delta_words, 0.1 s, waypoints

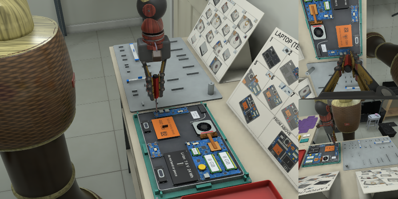R -5 573 888, 0 100 0, -99 1 -15, 16. Camera 1539, -3 56 83, 100 5 0

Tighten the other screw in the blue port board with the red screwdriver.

R right 1 down 6 away 1 tipaway 0 close 16
